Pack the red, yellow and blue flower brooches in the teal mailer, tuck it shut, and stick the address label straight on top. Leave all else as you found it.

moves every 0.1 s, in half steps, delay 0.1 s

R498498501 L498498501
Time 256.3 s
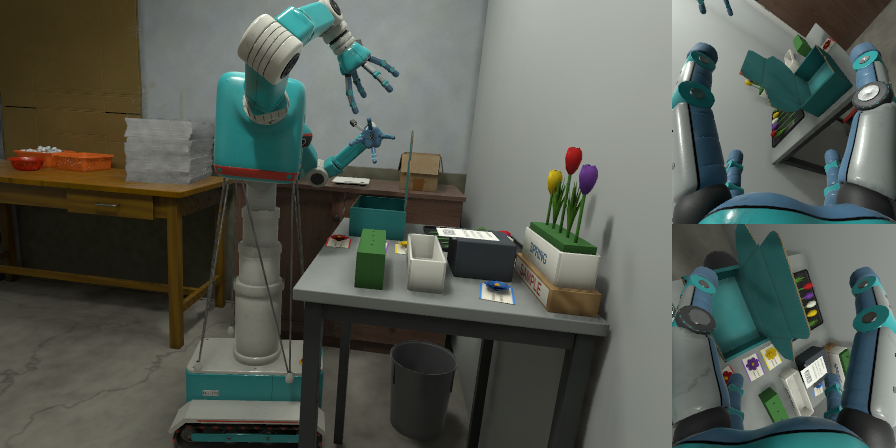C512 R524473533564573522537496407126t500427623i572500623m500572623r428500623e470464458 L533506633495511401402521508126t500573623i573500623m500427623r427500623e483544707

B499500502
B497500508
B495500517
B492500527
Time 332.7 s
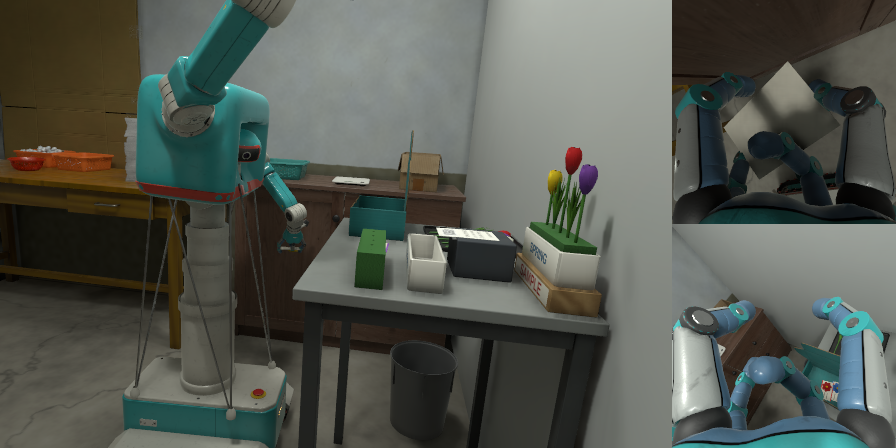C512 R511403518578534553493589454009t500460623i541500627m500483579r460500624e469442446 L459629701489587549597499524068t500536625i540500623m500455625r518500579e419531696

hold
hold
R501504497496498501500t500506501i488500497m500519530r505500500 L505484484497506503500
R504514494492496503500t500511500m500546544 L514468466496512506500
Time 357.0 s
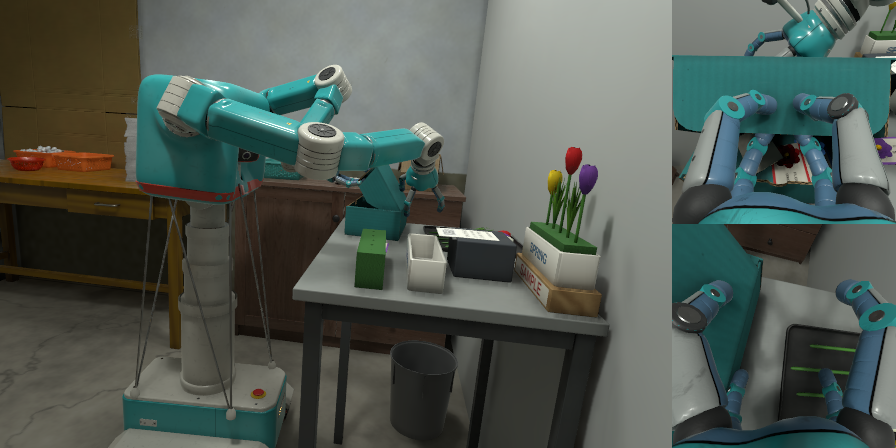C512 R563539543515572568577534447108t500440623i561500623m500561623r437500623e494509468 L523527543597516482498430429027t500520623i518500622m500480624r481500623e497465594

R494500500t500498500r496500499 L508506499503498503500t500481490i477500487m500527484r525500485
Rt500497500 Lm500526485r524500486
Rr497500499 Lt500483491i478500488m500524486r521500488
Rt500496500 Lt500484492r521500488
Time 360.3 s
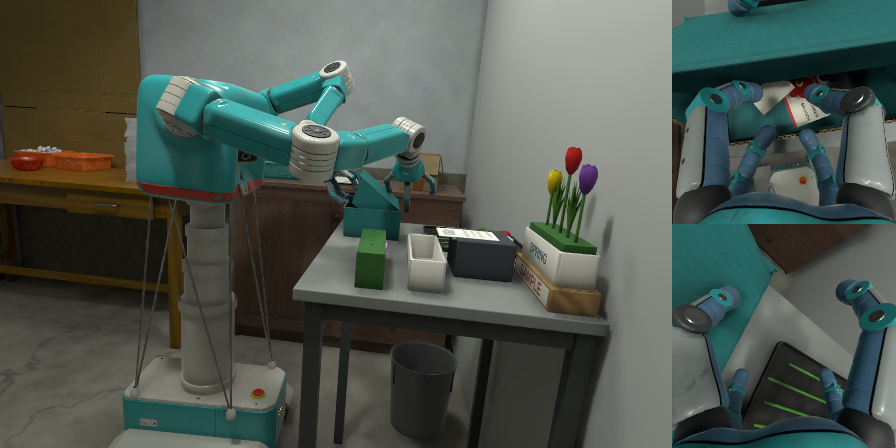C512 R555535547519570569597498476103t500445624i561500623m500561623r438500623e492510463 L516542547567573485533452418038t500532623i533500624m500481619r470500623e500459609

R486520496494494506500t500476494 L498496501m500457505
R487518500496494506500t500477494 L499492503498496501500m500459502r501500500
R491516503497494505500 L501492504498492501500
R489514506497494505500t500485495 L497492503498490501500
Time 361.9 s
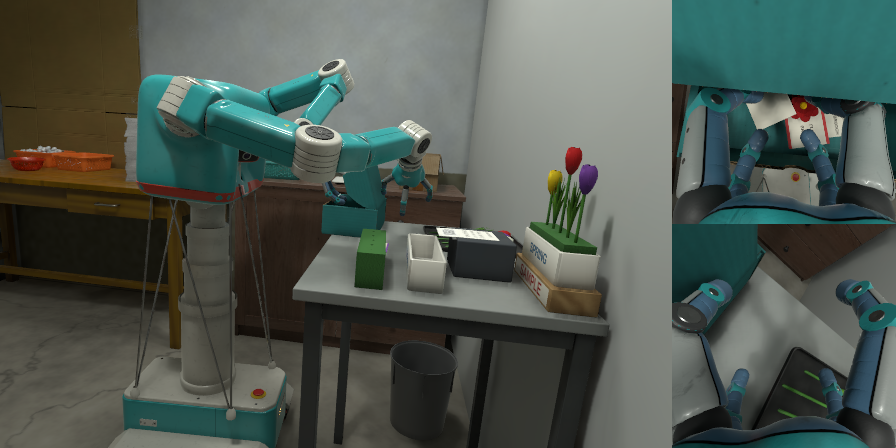C512 R553538547509572569598507479108t500439623i561500623m500561623r438500623e493510465 L513542547568573494544452424048t500532623i532500623m500471622r468500623e499459604

Rt500499500
Lm500497501
hold
hold
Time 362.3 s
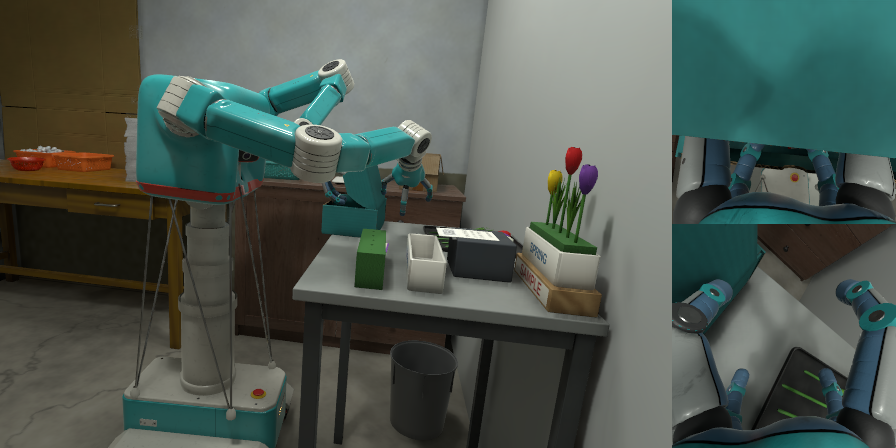C512 R553538547509572569598507479109t500439623i561500623m500561623r438500623e493510465 L513542547568573493544452424049t500532623i532500623m500469623r468500623e499459604

hold
R514484497t500502500i497500500m500497500r503500500 L489488504
R530470494t500511500i489500500m500489500r511500500 L477478508497500499500
R546456493t500512500i487500500m500488500r512500500 L468478506497502497500
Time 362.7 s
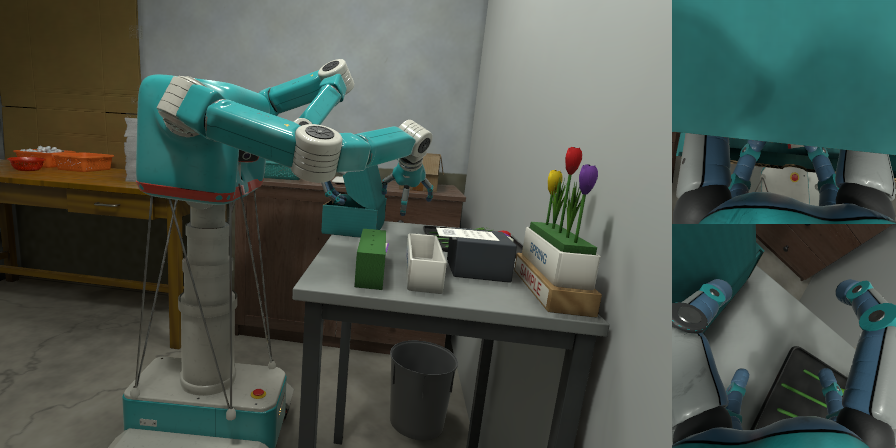C512 R556536546509572569598507479107t500440623i560500623m500560623r440500623e494508467 L511540548568573493544452424050t500532623i532500623m500468623r468500623e498457605

R555444488500498500500i488500500m500488500r512500500 L461486504
R546426478500486500500t500505500i488500500m500488500r512500500 L458498501499504498500
R527410466502476499500t500504500i488500500m500488500r512500500 L460514501499504498500
R502402451504474501500t500505500i495500500m500495500r505500500 L472528499499502498500
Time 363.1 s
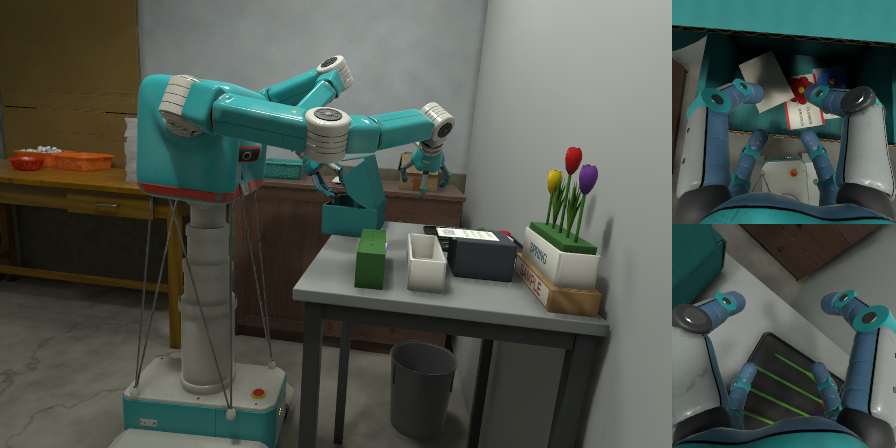C512 R565522543504572570599507487080t500451623i545500623m500545623r455500623e498495477 L503539548569572490542450424050t500532623i532500623m500468623r468500623e497457602

R486402433504476501500t500507500i495500500m500495500r505500500 L487534494499502498500
R474414416502482499500t500508500m500497500r504500500 L501530491e503520484
R464436406501486497500t500503499i493500499m500493499r507500499 L513520494e501512491
R456478399t500511498i481500496m500480496r520500496 L518510492
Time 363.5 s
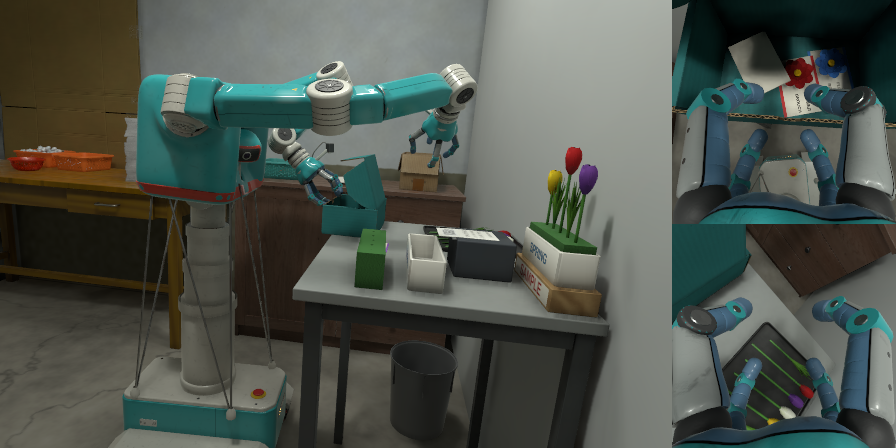C512 R562503527493570572600506503066t500459623i539500623m500539623r461500623e497486470 L502546547569571489540449424050t500532623i532500623m500468623r468500623e498462598

R449520403501500497500t500503500i497500500m500497500r503500500 L525502492
R447560423499506496500i505500501m500505501r496500501 L527498493
R449584448498510494500m500510502e441580406 L525498494
R454586469498514494500i506500501e444574426 L523498494
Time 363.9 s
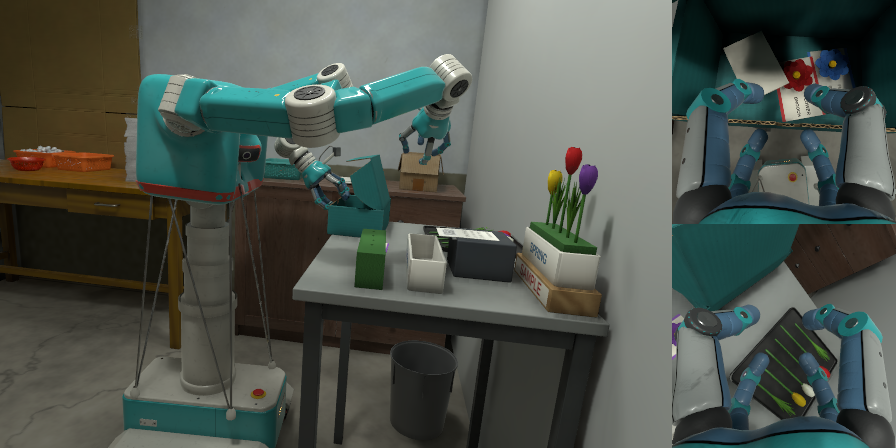C512 R551511508497570571600503502057t500463623i534500623m500534623r466500623e486499446 L507547546569571489540450424050t500532623i532500623m500468623r468500623e499462600

R461574479496516495500t500499500 L525498494
R467552484497512497500 L525498494
R475532487499510496500r499500500 L525496494
R487516492 L523498494
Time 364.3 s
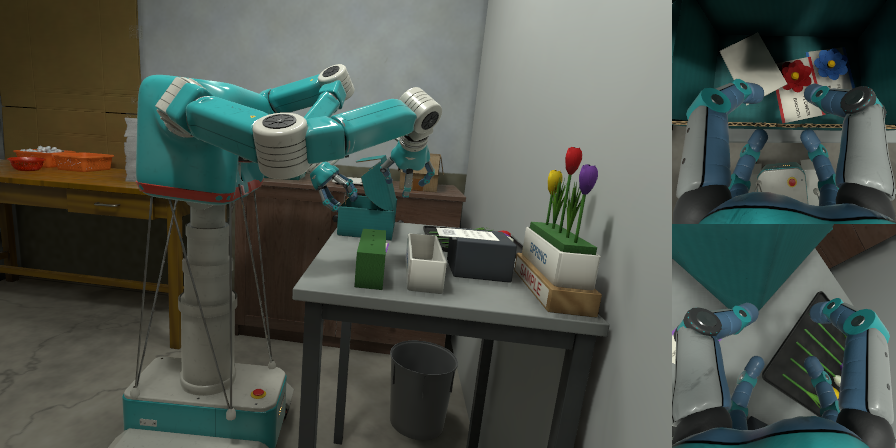C512 R544525503506572569600500491062t500462623i538500623m500538623r463500623e477508436 L513547544569571490540450424050t500532623i532500623m500468623r468500623e499463601

L520498496
L512498498
L504498499
hold
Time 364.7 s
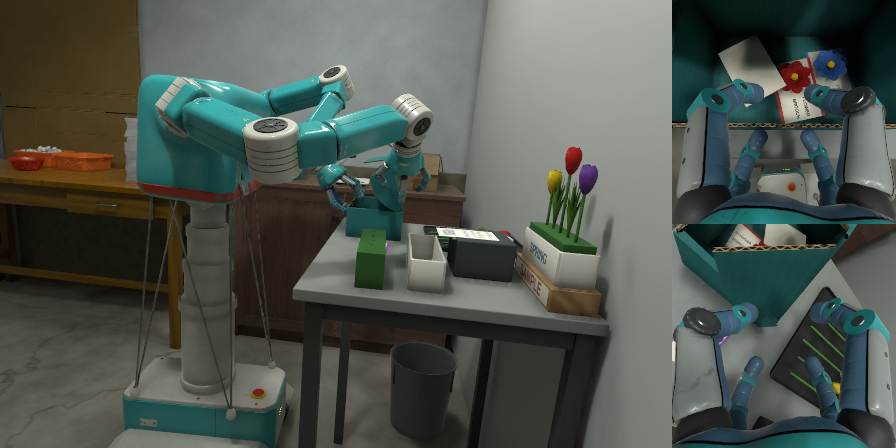C512 R543527503508572569599499489062t500462623i538500623m500538623r462500623e476508435 L517547543569571490540449424050t500532623i532500623m500468623r468500623e500464602

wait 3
L497498499
hold
L497498499
hold
hold
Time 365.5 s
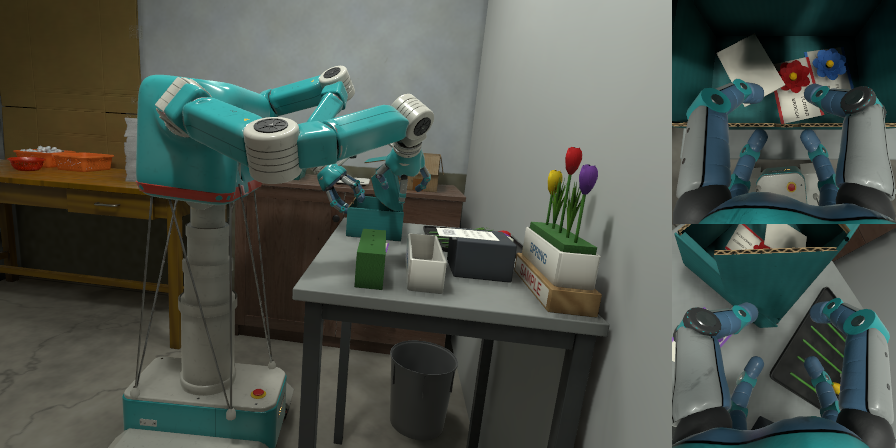C512 R543527503508572569599499489062t500462623i538500623m500538623r462500623e476508435 L517547543569571489540449424050t500532623i532500623m500468623r468500623e500464602

L481486506t500504500i504500500m500496500r496500500
L466472511t500506500i506500500m500494500r494500500e492474501
L458452518501502502500e490458514
L456434521500506506500e487444532
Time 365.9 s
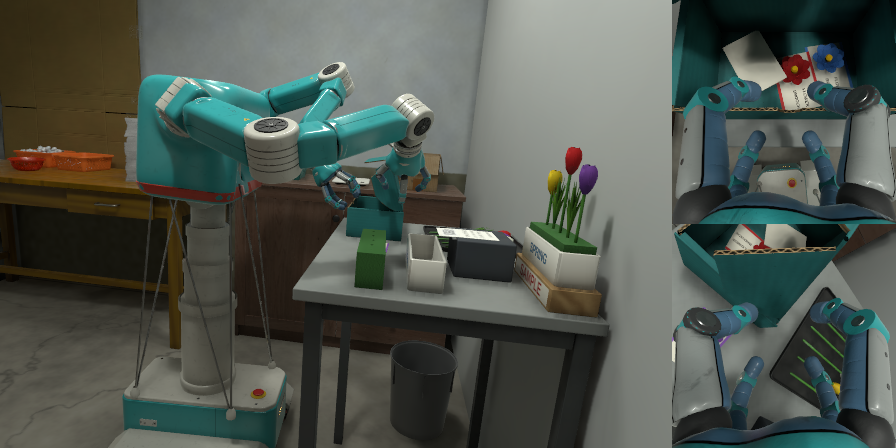C512 R543527503508572569599499489062t500462623i538500623m500538623r462500623e476508435 L511542545569572489540450423060t500537623i536500623m500464623r463500623e498459603

L468410517496514512500e486430564
L482388510493520517500
L503378509494524521500
L523378513492526522500
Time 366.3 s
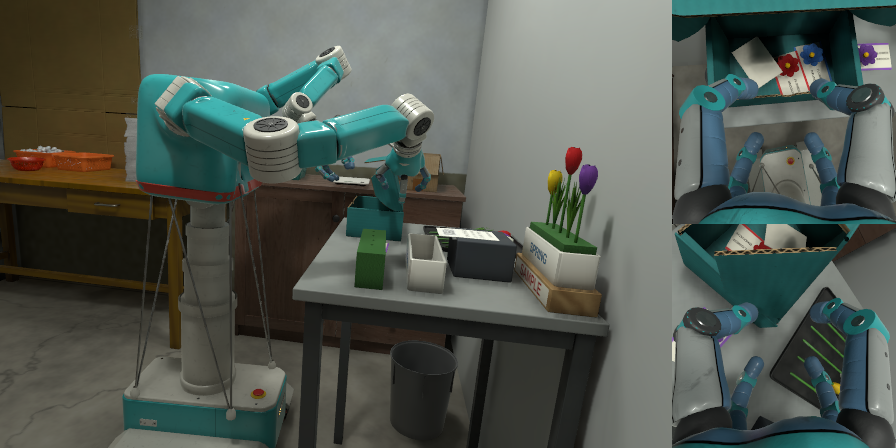C512 R543527503508572569599499489062t500462623i538500623m500538623r462500623e476508435 L507519548558578477535451420062t500538623i537500623m500462623r462500623e494444622

L544386523492528520500
L558394535491528518500
L572408545491528516500
L584422554491530516500
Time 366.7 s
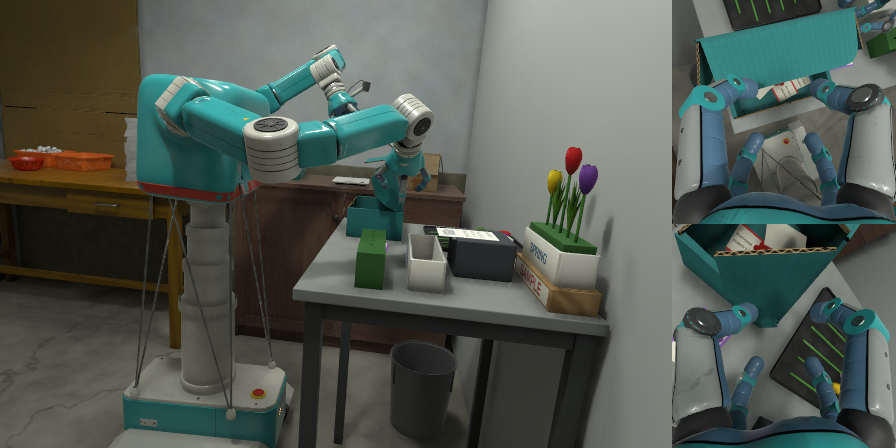C512 R543527503508572569599499489062t500462623i538500623m500538623r462500623e476508435 L519497555540583461525449417062t500538623i538500623m500462623r462500623e490443647

L592442562490530514500
L598464566489530512500
L599490570489530512500
L597516569489530510500
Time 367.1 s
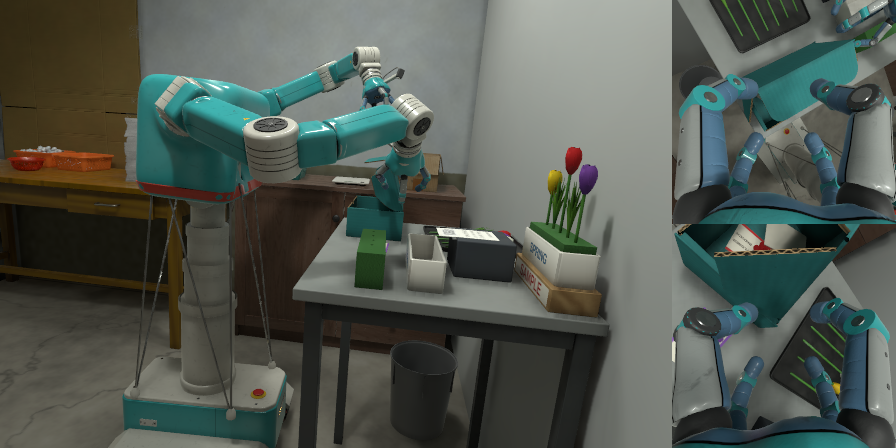C512 R543527503508572569599499489062t500462623i538500623m500538623r462500623e476508435 L540489569521582447512444418062t500538623i538500623m500462623r462500623e492455659

L585550560488530508500
L570580546488530508500
L543602528490528508500
L518612509489528506500e518574492
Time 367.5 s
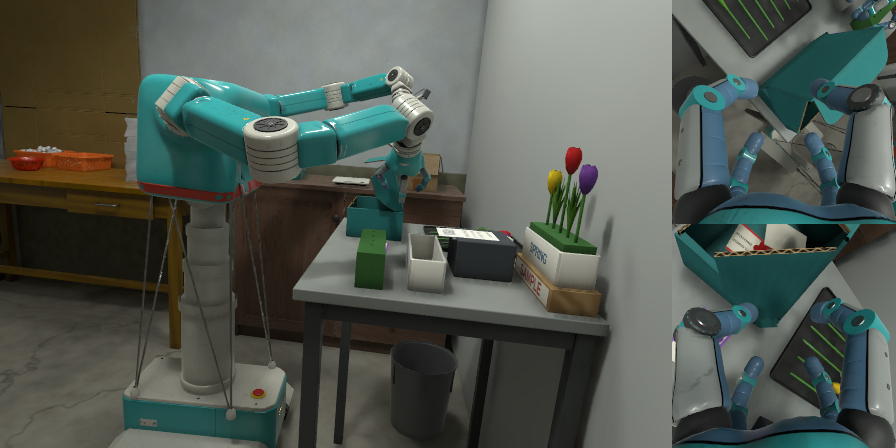C512 R543527503508572569599499489062t500462623i538500623m500538623r462500623e476508435 L555505579502578437499437422062t500538623i538500623m500462623r462500623e499473658

L498604494489524504500
R498496501 L489586487491520503500
L489562487492514503500
L493542492494510502500
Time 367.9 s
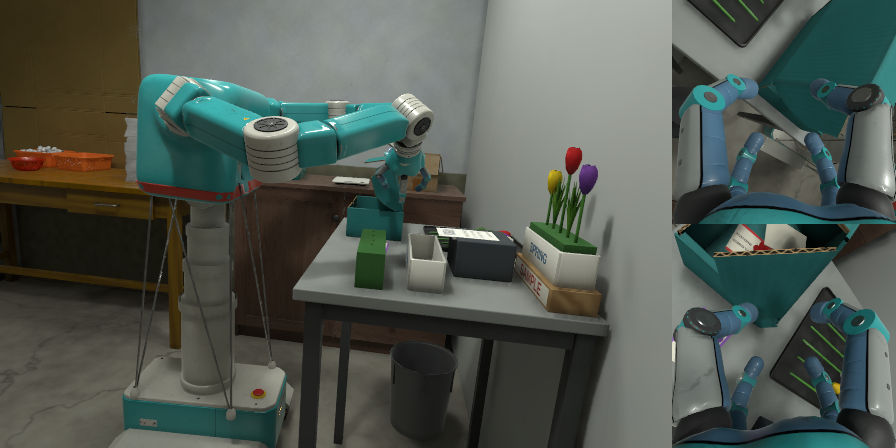C512 R543527503508572569599499489062t500462623i538500623m500538623r462500623e476508435 L554525577490573432489431428062t500538623i538500623m500462623r462500623e501485656

L496520495
hold
hold
hold
hold
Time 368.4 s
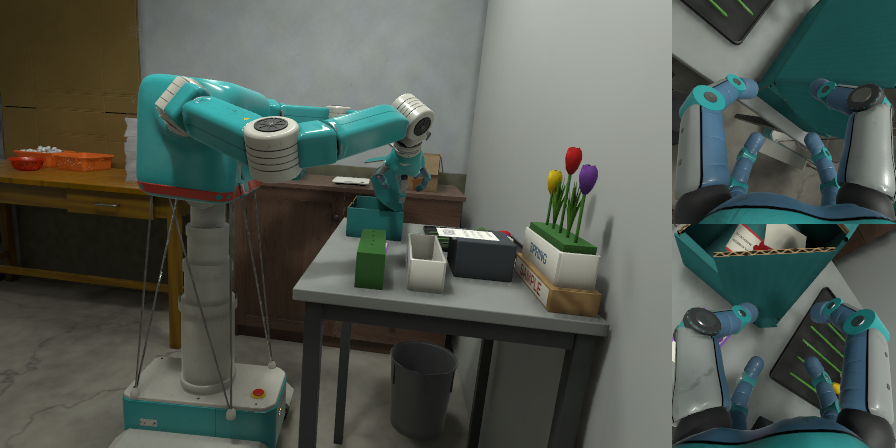C512 R543527503508572569599499489062t500462623i538500623m500538623r462500623e476508435 L554528577488572432488431429062t500538623i538500623m500462623r462500623e501488655

hold
L498496501
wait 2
R499498509 L496496493
R499498517 L490498484
R500498519501500502500 L489500479
R500498519 L489500479500502500500
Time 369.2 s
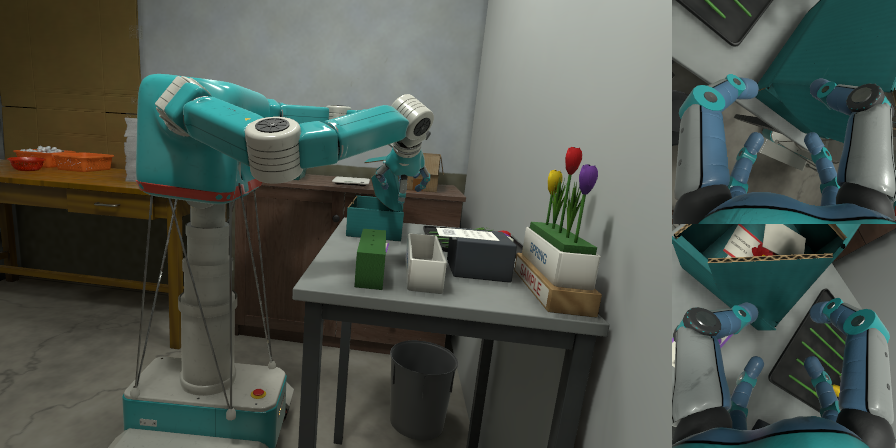C512 R543527505508572569599500489062t500462623i538500623m500538623r462500623e477508437 L553528574488572432488431429062t500538623i538500623m500462623r462500623e502488655

R499498517 L489498479
R499498517 L491498480
R497498518 L492498484
R496498520 L494498481
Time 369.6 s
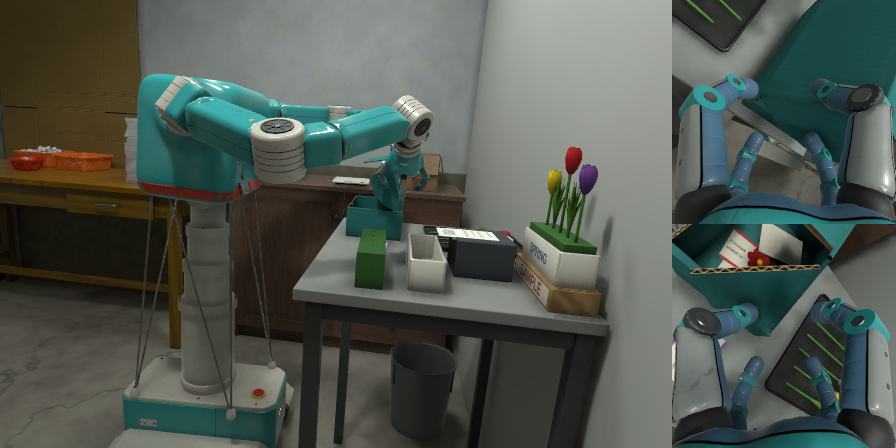C512 R543527509507572569599500489062t500462623i538500623m500538623r462500623e479508438 L551528570487572432487431429062t500538623i538500623m500462623r462500623e502488653

R494498519 L493498479
R491500518 L489500480
R487500513 L484500484
R484500510 L482502489
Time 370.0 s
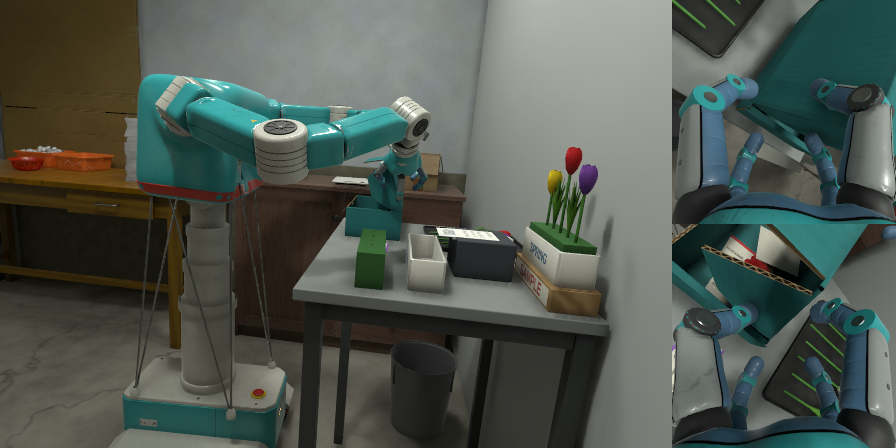C512 R542528513507572569599500490062t500462623i538500623m500538623r462500623e479509439 L550528566487572432487431429062t500538623i538500623m500462623r462500623e503488652

R481502506 L479502494
R481504506 L478504497
R483504506 L479504501
R482504504 L480506503
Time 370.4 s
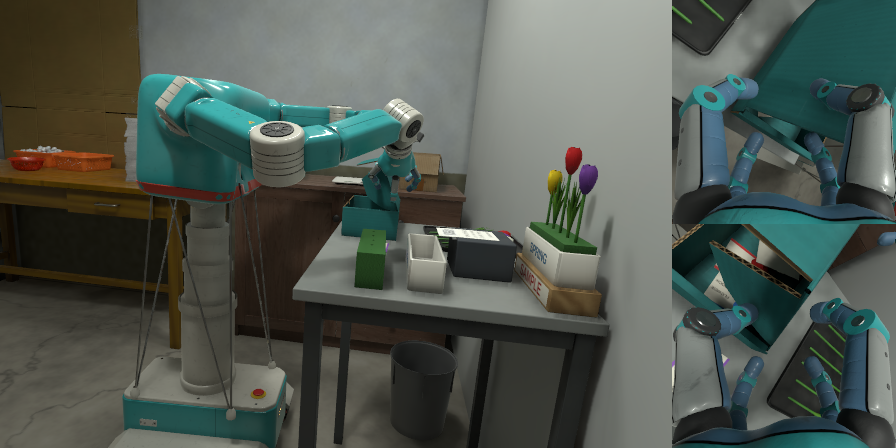C512 R539529514507572569599500490062t500462623i538500623m500538623r462500623e477510437 L546530565487572432487431429062t500538623i538500623m500462623r462500623e502488654

R482504502 L482506502
R484504501 L482504502
R486504503t500499501 L484504501
R488504502 L488504502
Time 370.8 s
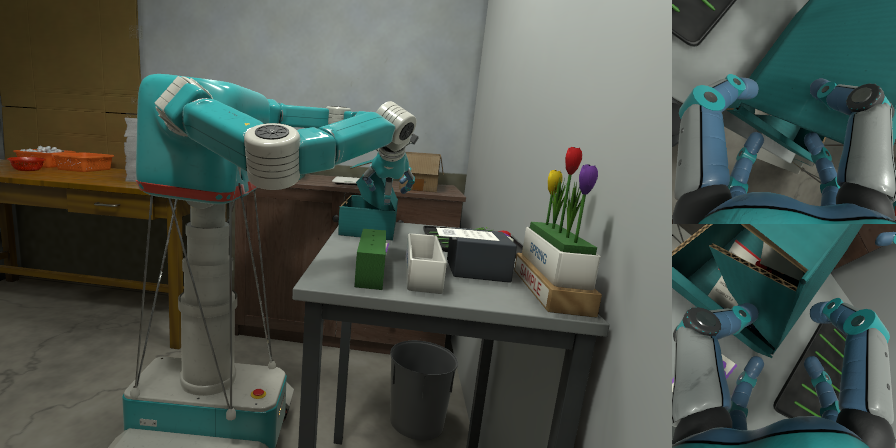C512 R535530514507572569599500490062t500463623i538500623m500538623r462500623e475511436 L542531566488572432487431429062t500538623i538500623m500462623r462500623e501488657

L492502501
R496500501
hold
hold
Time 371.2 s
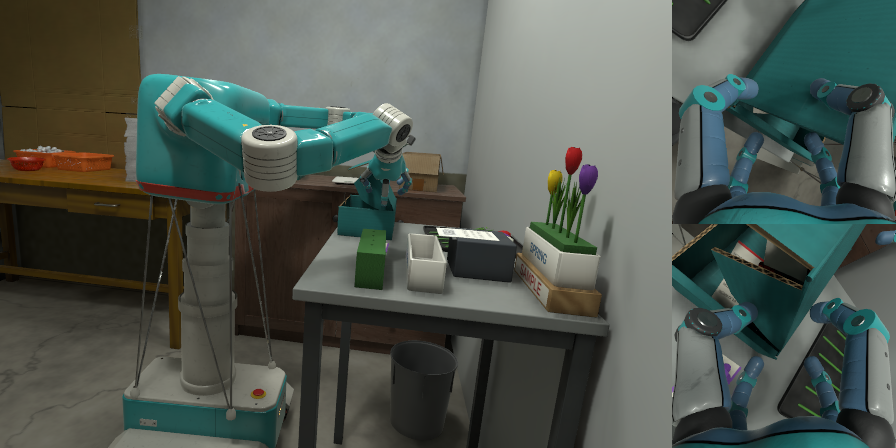C512 R534531514507572569599500489062t500462624i538500623m500538623r462500623e475512435 L541532566488572432487431429062t500538623i538500623m500462623r462500623e501489657

L497498499
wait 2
Rt500501499 L497500497
hold
L497498499
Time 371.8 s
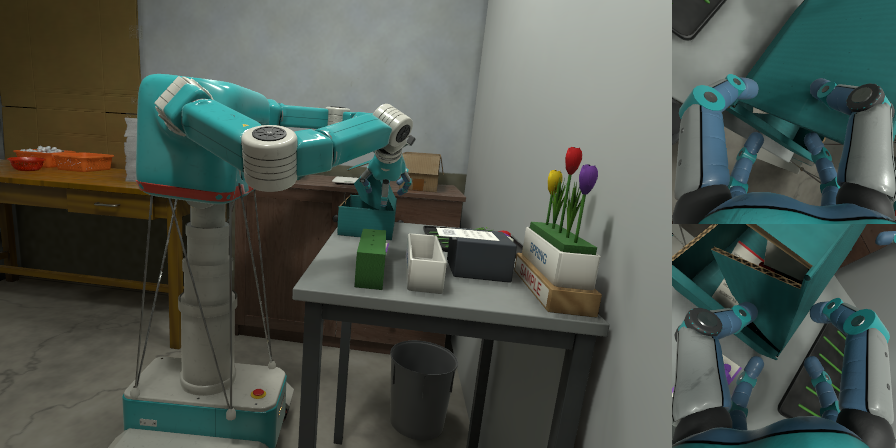C512 R534531514507572569599501490062t500462623i538500623m500538623r462500623e475512435 L541532566488572432487431429062t500538623i538500623m500462623r462500623e501489657

hold
hold
hold
R495496497 L499498504
R492496494 L499498509
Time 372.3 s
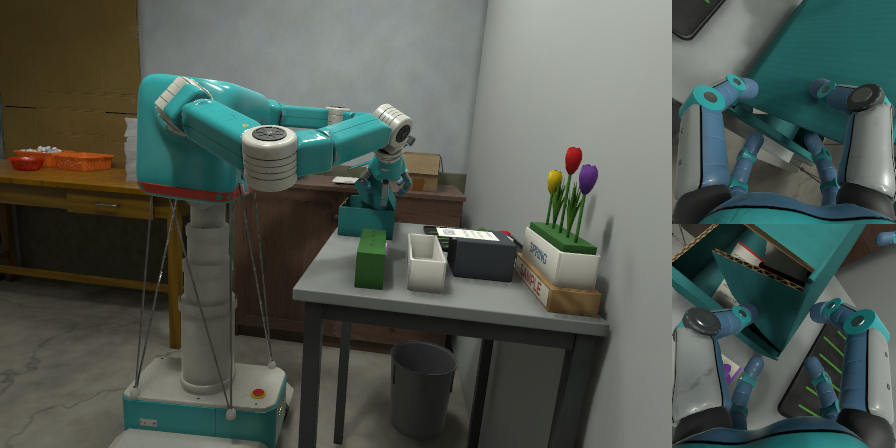C512 R534531514507572569599500490062t500463623i538500623m500538623r462500623e474512435 L541532566487572432487431429063t500538623i538500623m500462623r462500623e501489657

R491498492 L499498511t500499500r501500500
R494498494 L501496510
R498496494t500499501 L505494509
R503496495 L506494506
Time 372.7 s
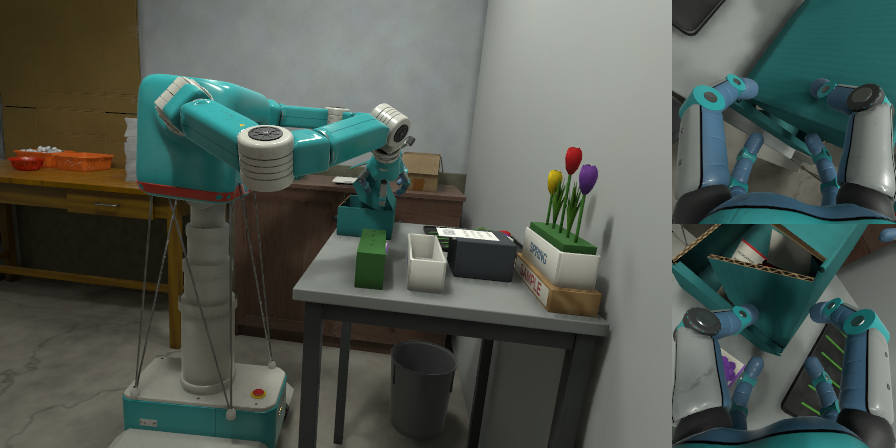C512 R533531513507572569599500489061t500463623i538500623m500538623r462500623e473512434 L541532568487572432487431429062t500538623i538500623m500462623r462500623e500489659

R504494494 L508494504
R507494496 L509492501
R507494496 L509492501
R507494496 L507494502
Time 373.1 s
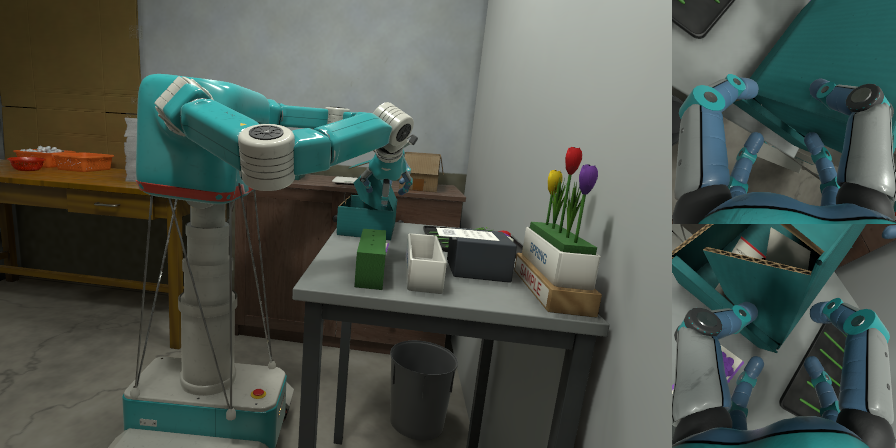C512 R535531512507572569599501489062t500462624i538500623m500538623r462500623e474511434 L543531569488572432487431429062t500538623i538500623m500462623r462500623e500489658

hold
L500496500
R497498499
hold
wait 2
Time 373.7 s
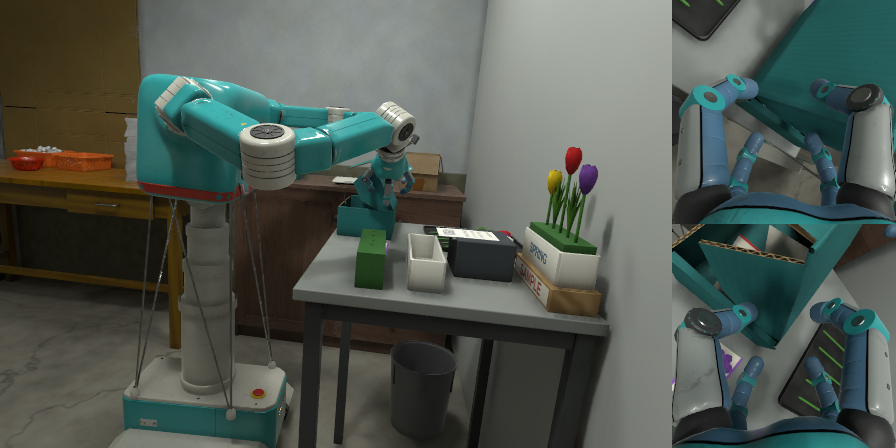C512 R535530511507572569599500489062t500462624i538500623m500538623r462500623e474511434 L544531569488572432487431429062t500537623i538500623m500462623r462500623e501489657

R506486487499498498500t500495500i506500500m500506500r494500500 L509488508t500508500i508500500m500492500r492500500
R516472478497496499500 L522476514499502498500t500517500i517500500m500484500r484500500
R523448482492484496500 L537464509495508491500t500522500i523500500m500477500r477500500
R523428499485468492500i502500500m500502500r498500500 L547460497490516482500t500517499
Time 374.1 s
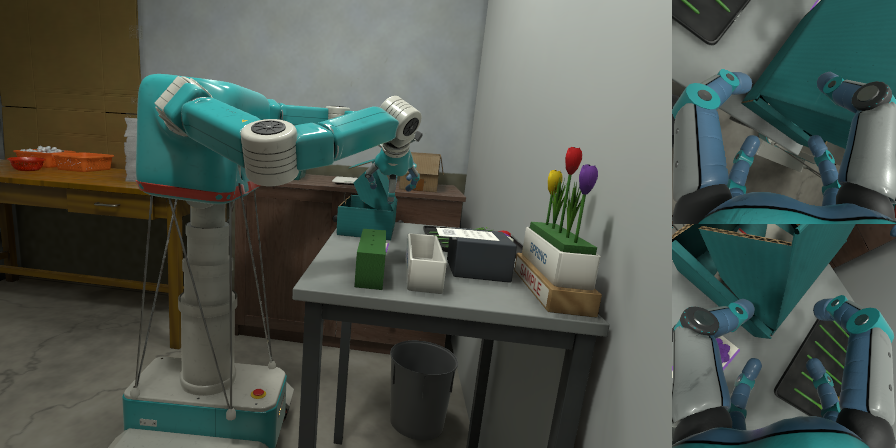C512 R538525508504573568600499495072t500457624i542500623m500543623r458500623e477507436 L549527571488571431484430431090t500552624i551500624m500449624r449500624e501488656

R515410525477458489500 L556462473487526473500
R500404551471454489500 L556472446486532465500t500503500i504500499m500496499
R484422573465454489500 L536498418489536460500
R471452590461458490500 L513522407492536458500
